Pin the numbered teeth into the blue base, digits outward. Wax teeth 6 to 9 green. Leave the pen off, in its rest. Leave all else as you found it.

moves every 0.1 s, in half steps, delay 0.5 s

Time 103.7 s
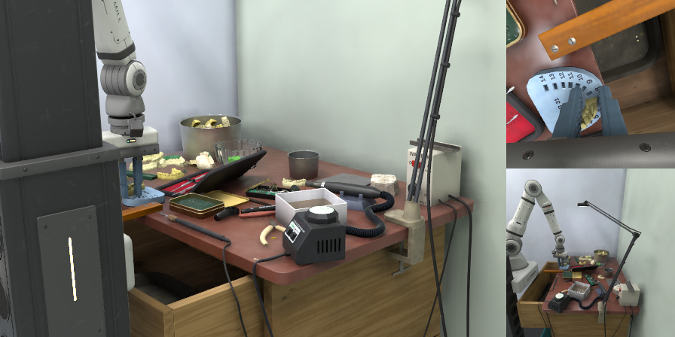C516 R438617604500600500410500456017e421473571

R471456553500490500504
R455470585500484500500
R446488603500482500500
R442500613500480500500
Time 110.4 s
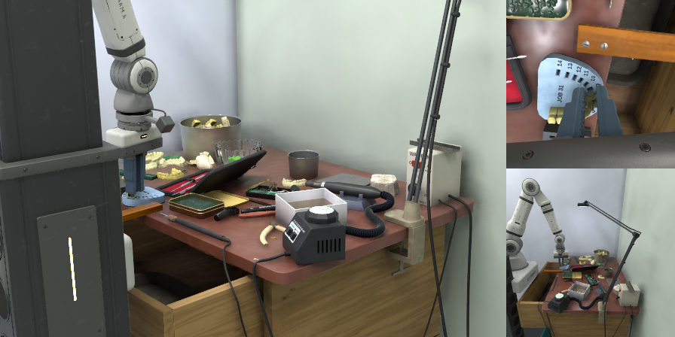C516 R440614603494600504443500418011e423472567

hold
hold
R500502500500500500510
R500502500500500500506
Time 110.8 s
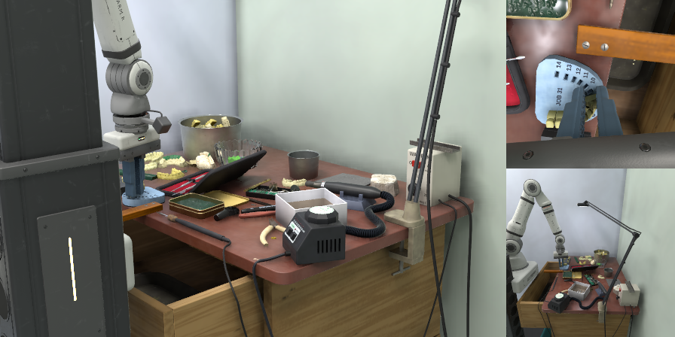C516 R440616603499600501443500418011e422472570

hold
hold
R500490500
R500476500
R494462518500506500500
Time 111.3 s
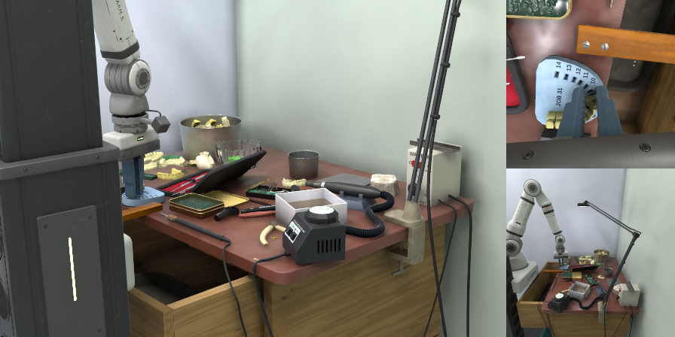C516 R440616603499600501443500418011e422472570

R485460548498516500500
R475468580498526500504
R470484601498532500500
R472500593500530500500
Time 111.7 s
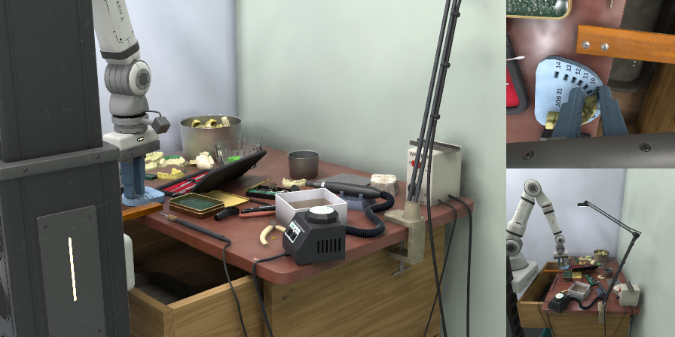C516 R440615603499600501443500418017e421471568

R479510568500520500500
R489512536500510500500
R496506514
hold
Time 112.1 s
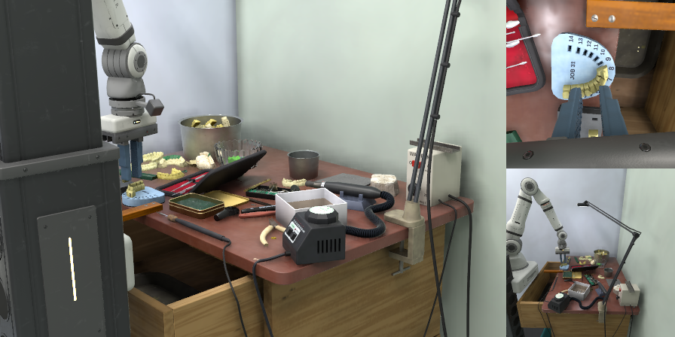C516 R437608612500600500435500424018e417471568

hold
hold
R500508498
R500518496
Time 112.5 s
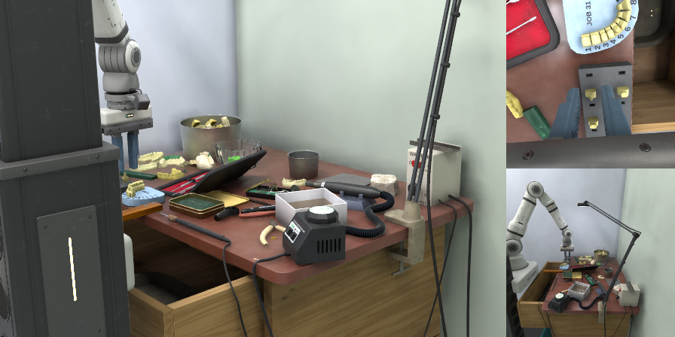C516 R433609626500600499424500435021e416474577

R500524496
R500524500
R500518500
R500512500
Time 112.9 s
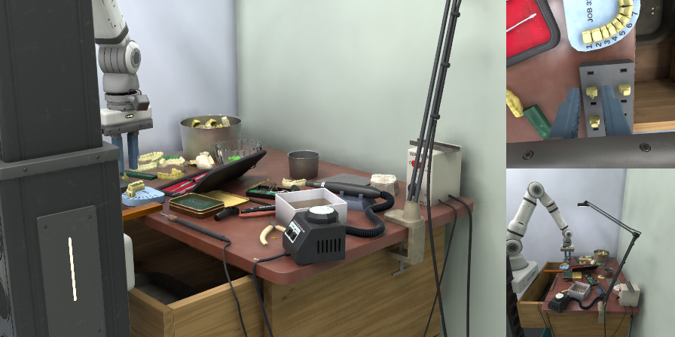C516 R433609627500600500424500435021e416475577

hold
hold
R500500500500500500479
hold
